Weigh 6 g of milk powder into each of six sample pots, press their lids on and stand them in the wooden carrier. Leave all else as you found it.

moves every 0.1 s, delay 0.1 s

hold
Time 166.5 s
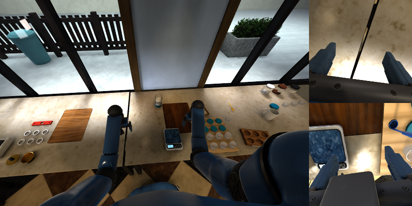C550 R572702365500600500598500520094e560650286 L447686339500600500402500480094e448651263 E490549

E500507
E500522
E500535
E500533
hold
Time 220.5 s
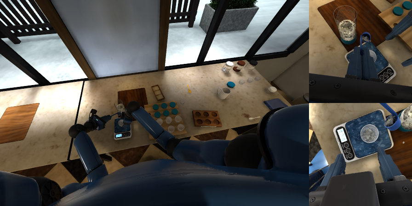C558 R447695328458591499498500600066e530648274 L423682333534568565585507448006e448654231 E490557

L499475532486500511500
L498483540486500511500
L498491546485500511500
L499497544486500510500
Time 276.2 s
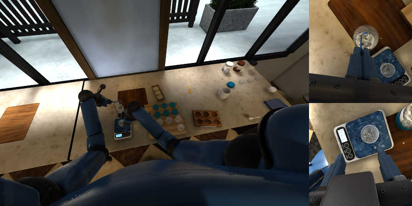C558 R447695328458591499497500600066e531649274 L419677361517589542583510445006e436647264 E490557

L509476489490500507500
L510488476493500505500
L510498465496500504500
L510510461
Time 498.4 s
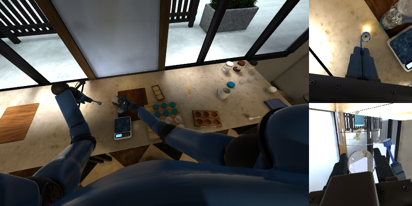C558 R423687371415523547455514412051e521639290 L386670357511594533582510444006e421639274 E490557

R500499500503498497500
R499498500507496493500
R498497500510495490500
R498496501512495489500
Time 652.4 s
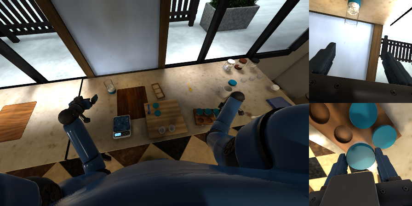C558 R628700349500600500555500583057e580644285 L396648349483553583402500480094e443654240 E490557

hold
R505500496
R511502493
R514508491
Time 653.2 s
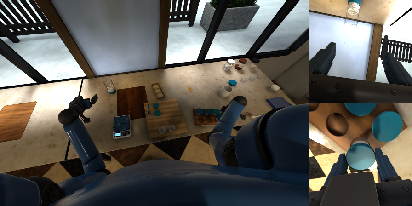C558 R634706345500600500555500583057e582644284 L396648349483553583402500480094e443654240 E490557

R500512500
R500510500
R500509500500500500500
hold
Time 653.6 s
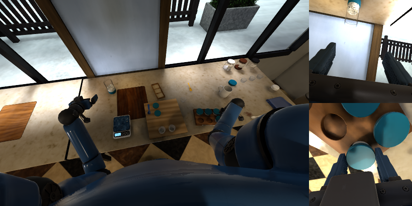C558 R634713345500600500555500583057e583644285 L396648349483553583402500480094e443654240 E490557

R500501500
hold
hold
R500501500500500500511
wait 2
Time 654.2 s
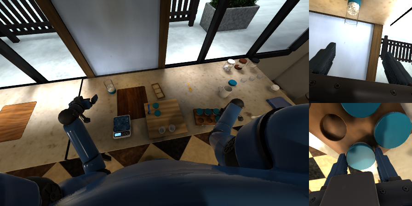C558 R634713345500600500555500583057e583643285 L396648349483553583402500480094e443654240 E490557

hold
hold
hold
R500495500
R500487500
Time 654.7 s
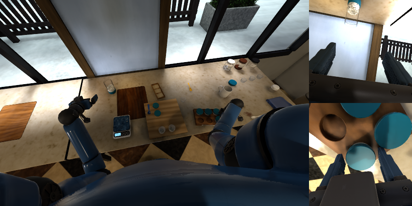C558 R634714345500600500555500583068e583643285 L396648349483553583402500480094e443654240 E490557

R495479501
R487473503
R474477507
R460490511
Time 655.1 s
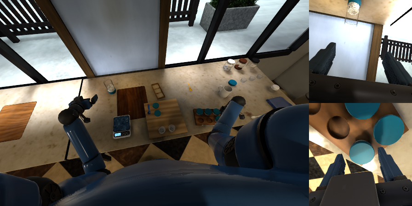C558 R632705346500600500555500583068e580645284 L396648349483553583402500480094e443654240 E490557

R452499514
R450501514
R450501514
R450502514
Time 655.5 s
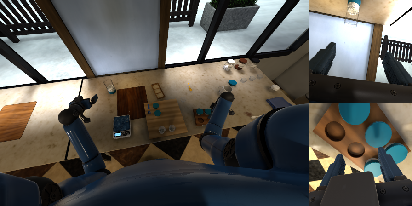C558 R612703351500600500555500583068e572648282 L396648349483553583402500480094e443654240 E490557

R450502514
R450501514
R450501514
R450501514
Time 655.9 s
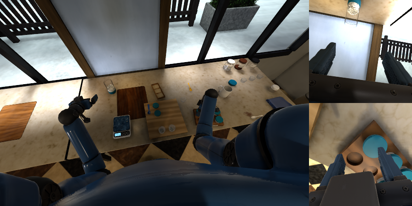C558 R592703356501600500555500583068e564649281 L396648349483553583402500480094e443654240 E490557

R451501514
R451501515
R450501515
R450501514
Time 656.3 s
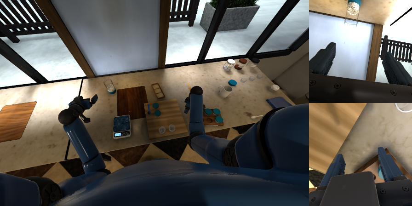C558 R567704363500600500555500583068e558649283 L396648349483553583402500480094e443654240 E490557

R450501514
R450500514
R451500514
R451501514
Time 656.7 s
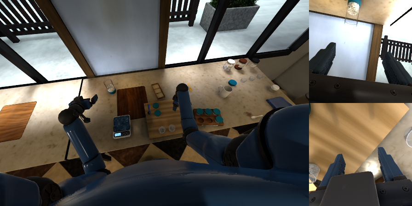C558 R545705369500600500555500583068e551647289 L396648349483553583402500480094e443654240 E490557

R450501514
R450500515
R451500514
R453500514
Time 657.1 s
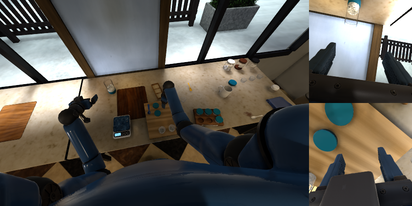C558 R523705374500600500555500583068e543641297 L396648349483553583402500480094e443654240 E490557

R460500511
R472500508
R485500504
R495500501
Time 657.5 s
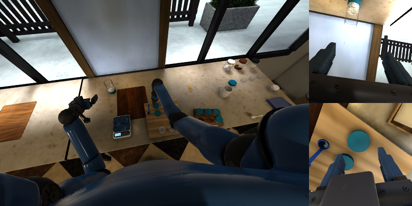C558 R505706379500600500555500583068e534634305 L396648349483553583402500480094e443654240 E490557

R499500500
hold
hold
R501507500
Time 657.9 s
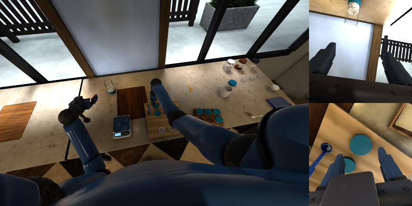C558 R504706379500600500555500583068e533633306 L396648349483553583402500480094e443654240 E490557

R501515500
R500523500
R500527500
R500524499
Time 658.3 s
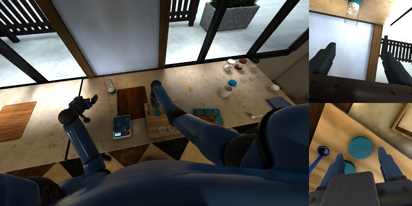C558 R504712380500600500555500583068e532632308 L396648349483553583402500480094e443654240 E490557

R500517499
R500509500
hold
hold
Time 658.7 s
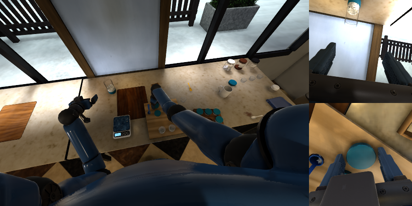C558 R504720379500600500555500583068e531628312 L396648349483553583402500480094e443654240 E490557

R500500499500500500460
R500500500500500500460
R500499500500500500460
hold
R500500499500500500460
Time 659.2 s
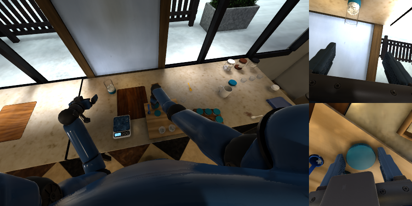C558 R504720379500600500555500583060e531628312 L396648349483553583402500480094e443654240 E490557

R500500500500500500490
R500500500500500500490
R500500500500500500490
hold
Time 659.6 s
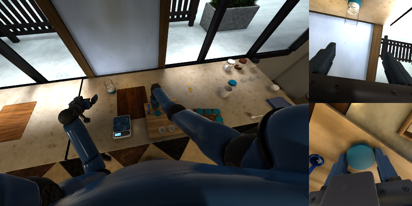C558 R504720379500600500555500583057e531627312 L396648349483553583402500480094e443654240 E490557

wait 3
R500493500
R500484500
R501471498
R503461494
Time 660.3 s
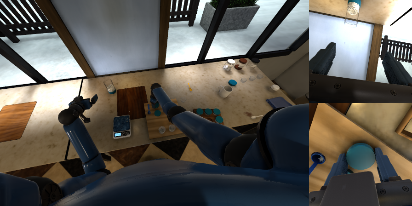C558 R504717379500600500555500583057e532630310 L396648349483553583402500480094e443654240 E490557

R509463483
R515471471
R514483460
R510493453
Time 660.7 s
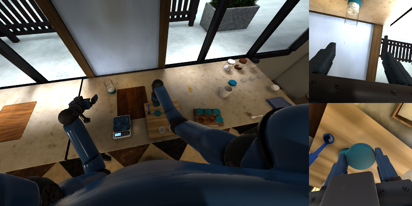C558 R508701372500600500555500583057e537640298 L396648349483553583402500480094e443654240 E490557

R506500450
R503503450
R500506450
R499507451
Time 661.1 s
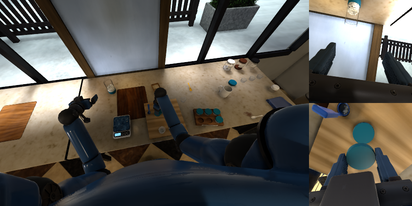C558 R511700354500600500555500583057e543650278 L396648349483553583402500480094e443654240 E490557

R499508452
R499508455
R499506466
R499504479
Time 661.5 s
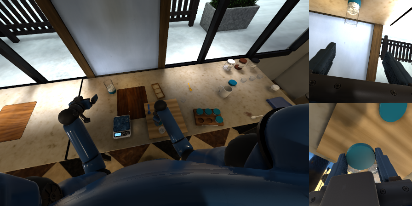C558 R511703330500600500555500583057e549654261 L396648349483553583402500480094e443654240 E490557

R499502490
hold
hold
R500500500
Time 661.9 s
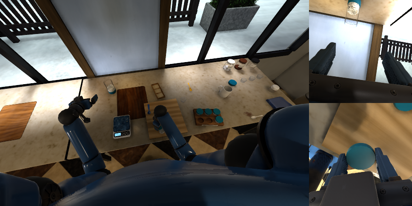C558 R511704325500600500555500583057e552654256 L396648349483553583402500480094e443654240 E490557

R501500499
R505502497
R509504494
R512508491
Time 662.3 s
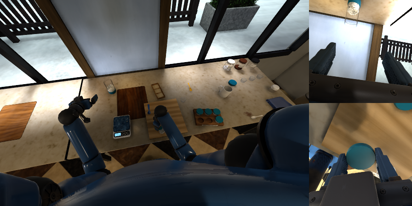C558 R512705324500600500555500583057e552654256 L396648349483553583402500480094e443654240 E490557

R513512490
R509511494
R504509498
R500507500
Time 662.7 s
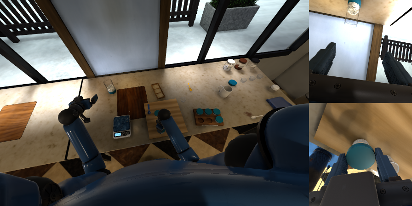C558 R516709321500600500555500583057e555654251 L396648349483553583402500480094e443654240 E490557

R500506500500500500510
R500503500500500500508
hold
hold
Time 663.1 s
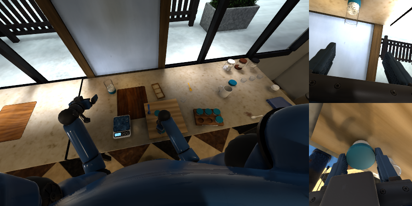C558 R517712321500600500555500583057e555654251 L396648349483553583402500480094e443654240 E490557

hold
hold
hold
R500497500
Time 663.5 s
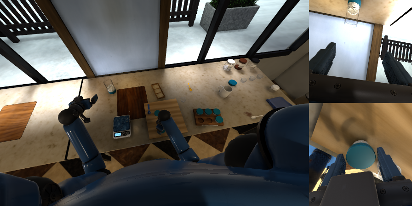C558 R516712321500600500555500583065e555654251 L396648349483553583402500480094e443654240 E490557

R500494500
R500492500
R500492499
R500495499
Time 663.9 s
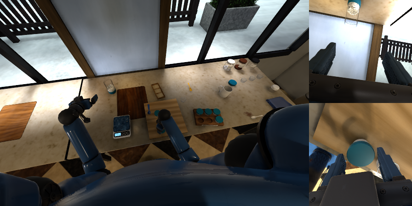C558 R516709321500600500555500583065e555654251 L396648349483553583402500480094e443654240 E490557

R500498500
hold
R500500500500500500475
hold
hold
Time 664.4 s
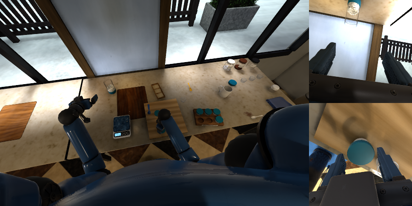C558 R516708321500600500555500583065e555654251 L396648349483553583402500480094e443654240 E490557

hold
hold
hold
hold
R500503500
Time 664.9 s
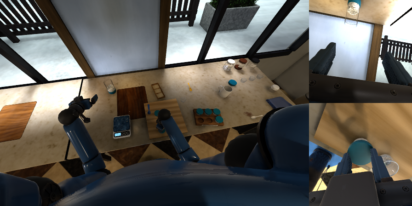C558 R516708321500600500555500583040e555654251 L396648349483553583402500480094e443654240 E490557

R500507500
R500508500
R500508500
R501510500
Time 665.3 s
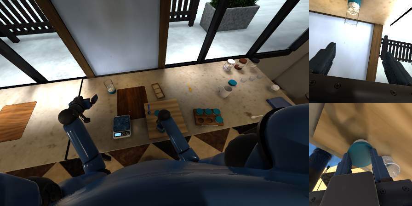C558 R516710321500600500555500583040e555654251 L396648349483553583402500480094e443654240 E490557

R501513500
R500513499
hold
hold
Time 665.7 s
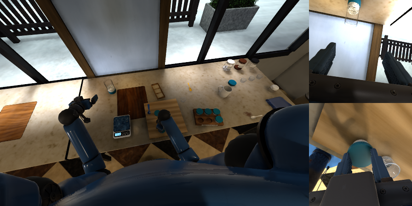C558 R516711322500600501555500583040e555655252 L396648349483553583402500480094e443654241 E490557

R500509499
R501504499
R500500499
R500496499500500500526
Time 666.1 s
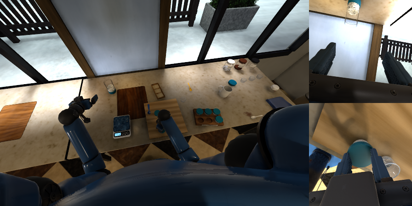C558 R516710321500600500555500583040e555654251 L396648349483553583402500480094e443654240 E490557

R500495500
hold
hold
R500500500
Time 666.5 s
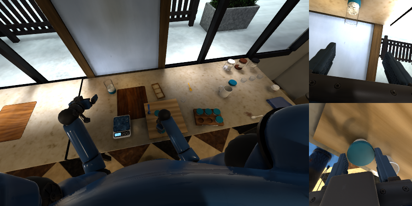C558 R516709321500600500555500583063e555654251 L396648349483553583402500480094e443654240 E490557

hold
hold
R500503500
R500506499
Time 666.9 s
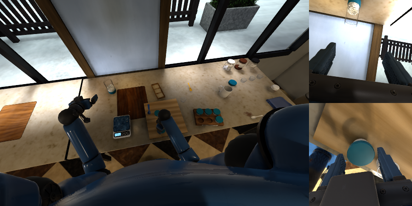C558 R516709321500600500555500583066e555654250 L396648349483553583402500480094e443654240 E490557

R500507499
R500507500
hold
R500501500
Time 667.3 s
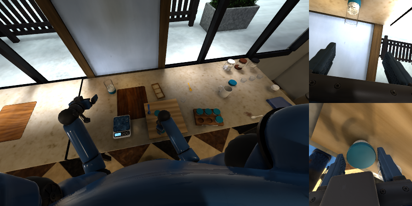C558 R516712321500600500555500583066e555654251 L396648349483553583402500480094e443654240 E490557

R500500500500500500460
R500500500500500500460
R500500500500500500460
R500500500500500500460
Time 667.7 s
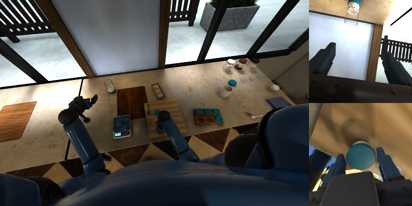C558 R516713321500600500555500583064e555654251 L396648349483553583402500480094e443654240 E490557

R501500500500500500490
R501500500500500500490
R500500499500500500490
hold
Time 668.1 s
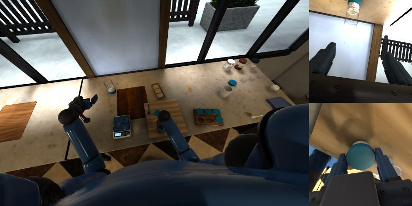C558 R517713321500600500555500583057e555654251 L396648349483553583402500480094e443654240 E490557

hold
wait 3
R500493500
R501483501
R503471502
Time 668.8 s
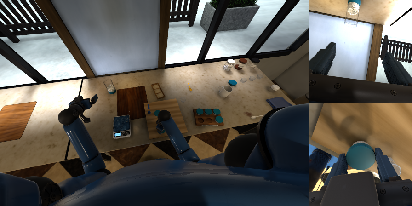C558 R517710321500600500555500583057e555654250 L396648349483553583402500480094e443654240 E490557

R509464503
R526475507
R542491511
R550499514
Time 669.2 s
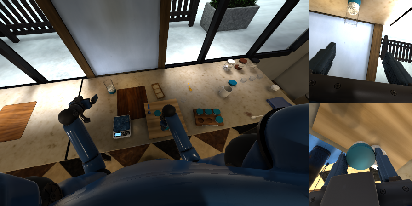C558 R525699323499600500555500583057e555654251 L396648349483553583402500480094e443654240 E490557

R552501514
R552502514
R551501514
R551501514
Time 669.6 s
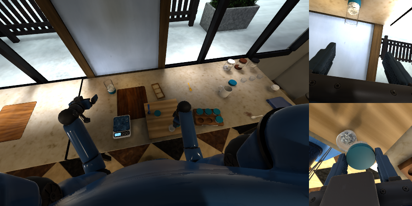C558 R544699329499600500555501583057e554654251 L396648349483553583402500480094e443654240 E490557

R551501514
R551501514
R551501515
R551501515
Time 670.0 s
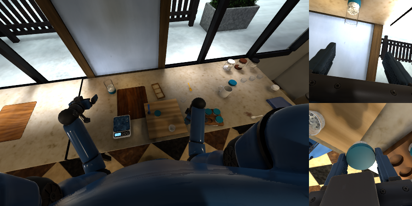C558 R569699336499600500555500583057e555654257 L396648349483553583402500480094e443654240 E490557

R551501514
R551501514
R551501515
R550501514
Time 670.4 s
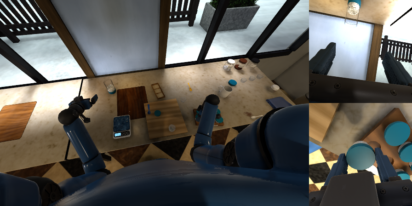C558 R591700343499600500555500583057e561653268 L396648349483553583402500480094e443654240 E490557

R547500513
R535500510
R522500506
R511500503
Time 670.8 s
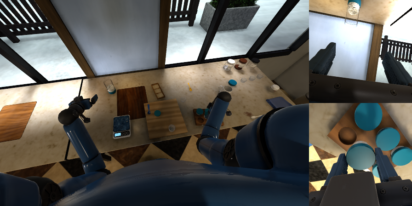C558 R607700348499600500555500583057e569649278 L396648349483553583402500480094e443654240 E490557

hold
hold
hold
hold
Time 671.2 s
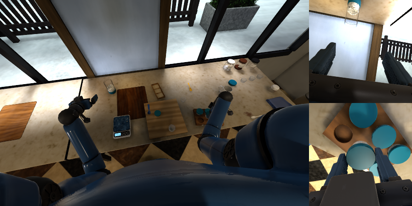C558 R610700349500600500555500583057e571649280 L396648349483553583402500480094e443654240 E490557

hold
R505501496
R510503492
R513509491
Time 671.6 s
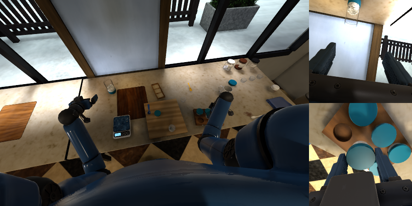C558 R612700348500600500555500583057e571649279 L396648349483553583402500480094e443654240 E490557

R514515491
R509518494
R503519498
R500516500
